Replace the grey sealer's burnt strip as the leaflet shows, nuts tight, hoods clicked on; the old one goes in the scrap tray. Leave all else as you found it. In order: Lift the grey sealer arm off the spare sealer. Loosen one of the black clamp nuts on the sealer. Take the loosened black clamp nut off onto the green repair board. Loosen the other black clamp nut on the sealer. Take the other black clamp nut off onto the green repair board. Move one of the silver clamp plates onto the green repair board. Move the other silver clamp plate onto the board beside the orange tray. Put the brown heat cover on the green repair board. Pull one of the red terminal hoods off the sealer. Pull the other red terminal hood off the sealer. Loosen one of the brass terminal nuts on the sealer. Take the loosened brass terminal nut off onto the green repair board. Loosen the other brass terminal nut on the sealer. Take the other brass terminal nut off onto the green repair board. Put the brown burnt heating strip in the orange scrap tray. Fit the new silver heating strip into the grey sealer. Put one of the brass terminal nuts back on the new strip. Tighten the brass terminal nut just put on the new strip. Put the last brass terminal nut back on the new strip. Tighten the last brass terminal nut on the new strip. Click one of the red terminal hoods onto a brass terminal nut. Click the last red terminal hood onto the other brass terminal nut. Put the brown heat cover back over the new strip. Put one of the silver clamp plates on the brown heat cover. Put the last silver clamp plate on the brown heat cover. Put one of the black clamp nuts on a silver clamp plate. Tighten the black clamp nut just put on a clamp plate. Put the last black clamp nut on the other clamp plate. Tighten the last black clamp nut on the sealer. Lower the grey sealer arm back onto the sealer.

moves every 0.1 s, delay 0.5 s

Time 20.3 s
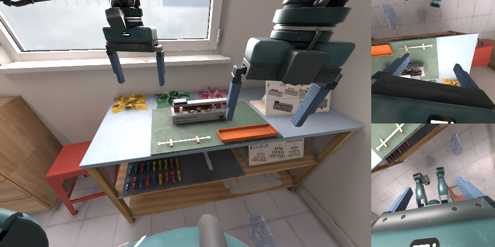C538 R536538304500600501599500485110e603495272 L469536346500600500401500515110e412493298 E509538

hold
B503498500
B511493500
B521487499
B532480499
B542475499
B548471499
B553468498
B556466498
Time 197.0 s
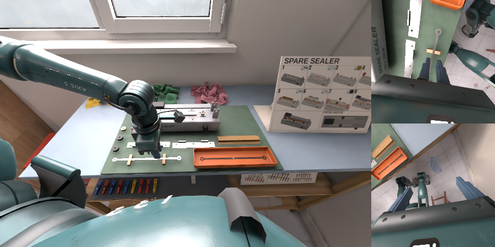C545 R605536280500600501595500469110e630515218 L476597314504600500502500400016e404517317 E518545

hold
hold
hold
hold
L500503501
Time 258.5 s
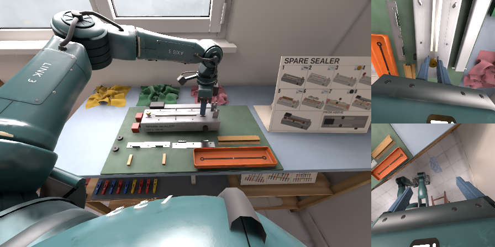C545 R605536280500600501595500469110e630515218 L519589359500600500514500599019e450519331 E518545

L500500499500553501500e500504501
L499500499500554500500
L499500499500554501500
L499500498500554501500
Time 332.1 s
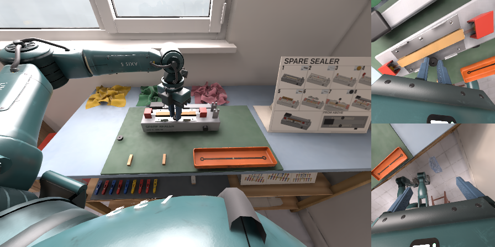C545 R605536280500600501595500469110e630515218 L491589351500600500573500431021e419530328 E518545

L500500499500553500500
L500500499500554500500e500501500
L500500499500554501500
L500500499500553501500
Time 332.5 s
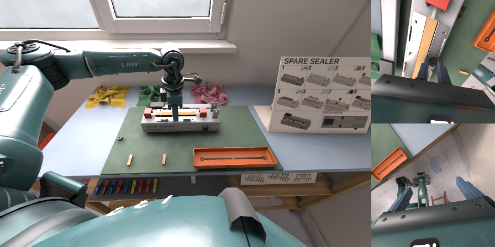C545 R605536280500600501595500469110e630515218 L491589351500600500493500400021e419531328 E518545

L500500499499553501500
L500500500499553500500e500500500
L500500500499553500500
L500500500500553500500
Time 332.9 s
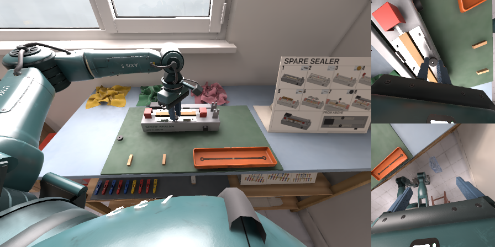C545 R605536280500600501595500469110e630515218 L491589351500600500425500434021e419532328 E518545

L500500500500553500500
L500500500500553500500
L500500500500542501500
L500500500500521501500
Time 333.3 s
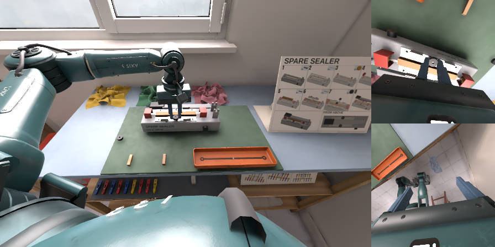C545 R605536280500600501595500469110e630515218 L491589351500600500400500496021e419533328 E518545

hold
hold
L500500500500500500510
L500500500500500500508
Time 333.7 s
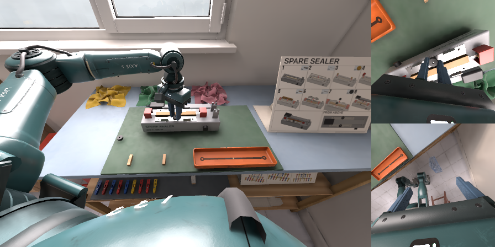C545 R605536280500600501595500469110e630515218 L491589351500600500425500567021e419534328 E518545

hold
hold
L500500500500496500500e498496499
L500500500500479500500
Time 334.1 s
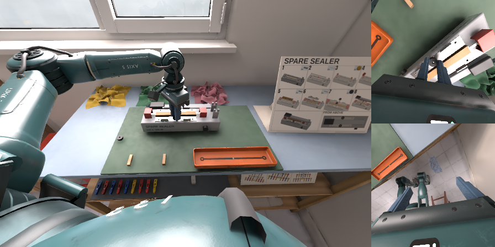C545 R605536280500600501595500469110e630515218 L491589351499600500439500579021e419534329 E518545

L500500500500459500500
L500500500500449500500
L500500500501446500500
L500500499501447500500e500498500
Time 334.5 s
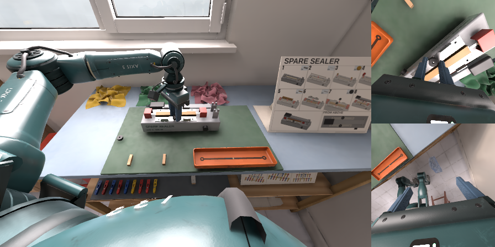C545 R605536280500600501595500469110e630515218 L491589351499600500439500579029e419534329 E518545

L500500499500447499500
L500500500500447499500
L500500500500447499500e499496499
L500500500500447500500
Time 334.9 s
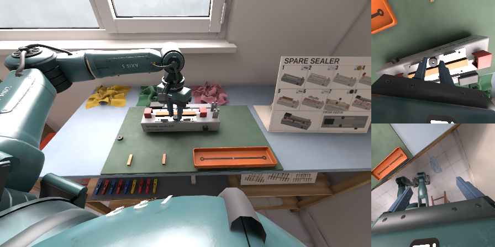C545 R605536280500600501595500469110e630515218 L491589351499600500409499541029e419533329 E518545

L500500500500447500500
L500500500500447500500
L500500500500447500500
L500500500500447500500
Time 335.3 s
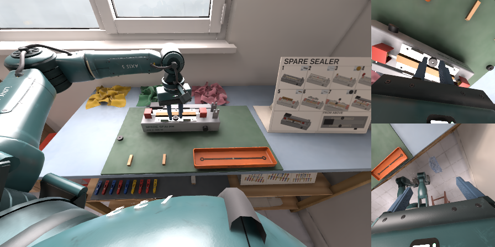C545 R605537280500600501595500469110e630515218 L491590351499600500406499465029e419533328 E518545

L500500500500447500500e501496500
L500500500500447499500
L500500500501447500500
L500500500501446500500
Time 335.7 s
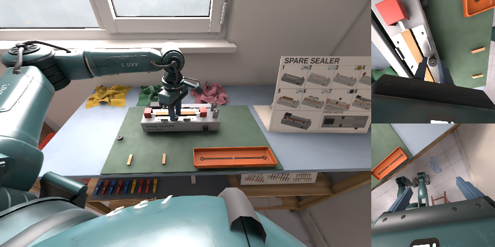C545 R605536280500600501595500469110e630515218 L491589351499600500458499409029e419531328 E518545

L501500500500447500500
L500500500500448499500e499495499
L500500500500447500500
L500499500500446500500
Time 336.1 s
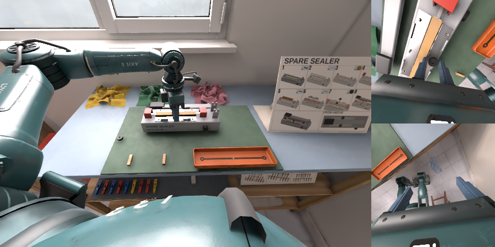C545 R605536280500600501595500469110e630515218 L491589351500600499533499406029e419531328 E518545

L500500500500447500500
L500500500500447500500
L500500500500447500500
L500500501500447500500e499495499
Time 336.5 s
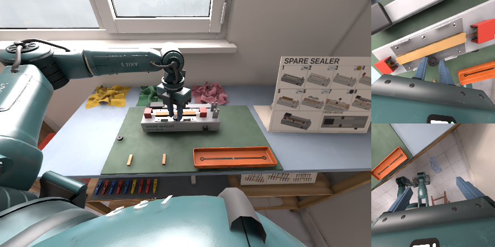C545 R605536280500600501595500469110e630515218 L491589351500600500590500456029e419530328 E518545

L500500501500446500500
L500500500500447500500
L500500499500451500500
L500500500500468500500
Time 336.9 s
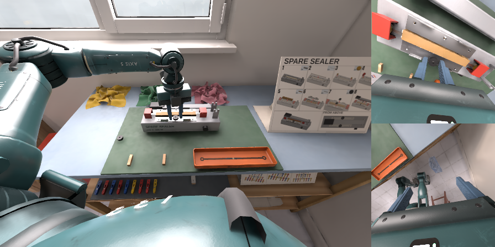C545 R605536280500600501595500469110e630515218 L491589351500600500595500532029e419529328 E518545

L500500500
hold
L500500500500500500471
hold
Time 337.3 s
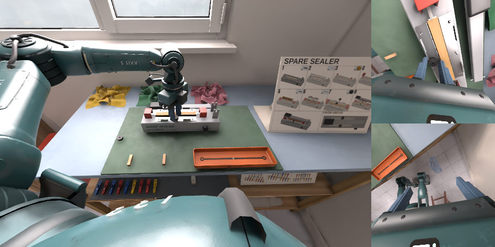C545 R605537280500600501595500469110e630515218 L491590351500600500537500593029e419528328 E518545

hold
hold
L500500500500504500500
L500500500500522500500
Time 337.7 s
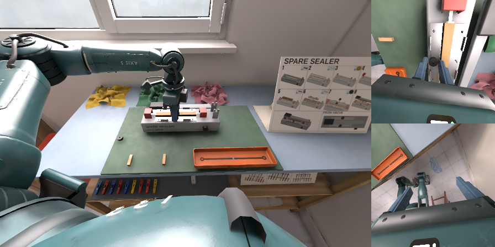C545 R605536280500600501595500469110e630515218 L491589351500600500518500598028e419528328 E518545

L500500500500541500500e500501500
L500500500500551500500
L500500500500553500500
L500500500500554500500
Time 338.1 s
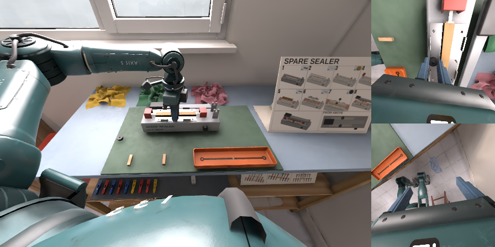C545 R605536280500600501595500469110e630515218 L491589351500600500518500598021e419528328 E518545

L500500500500553500500e500500500
L500500500500553500500
L500500500500553500500
L500500500500553500500
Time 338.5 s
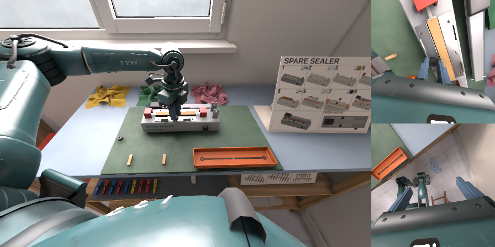C545 R605536280500600501595500469110e630515218 L491589351500600500563500578021e419528328 E518545

L500500500500553500500
L500500500500553500500
L500500500500553500500e500499500
L500500500500553500500
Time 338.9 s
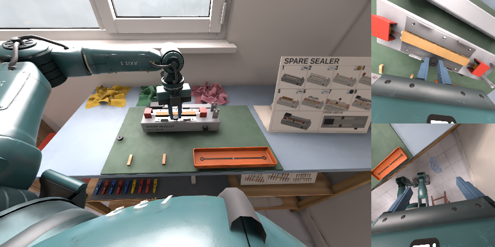C545 R605536280500600501595500469110e630515218 L491589351500600500599500511021e419529328 E518545

L500500500500553500500
L500500500500553500500
L500500500500553500500
L500500500500553500500
